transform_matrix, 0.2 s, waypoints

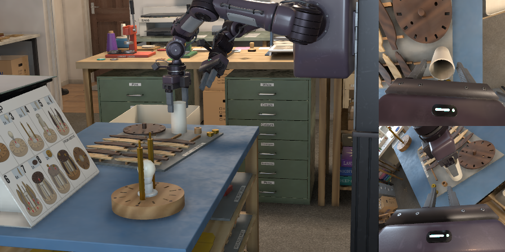R 497 -74 165, 8 76 -65, 84 -40 -36, 27. L 567 28 102, 0 0 -100, -24 -97 0, 76. Base. Camera -311 2074 574, 37 -90 -24, -93 -37 -4
right matrix: 0.533 0.842 0.084 0.497 0.514 -0.401 0.758 -0.074 0.672 -0.360 -0.647 0.165; gripper: 0.027
left matrix: 0.970 -0.244 -0.002 0.567 -0.244 -0.970 -0.001 0.028 -0.002 0.002 -1.000 0.102; gripper: 0.076
base: 0.000 0.000 0.000

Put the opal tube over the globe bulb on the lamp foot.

right matrix: 0.533 0.842 0.084 0.497 0.515 -0.401 0.758 -0.074 0.672 -0.360 -0.647 0.165
left matrix: 0.970 -0.244 -0.003 0.567 -0.244 -0.970 -0.004 0.028 -0.002 0.004 -1.000 0.102; gripper: 0.050
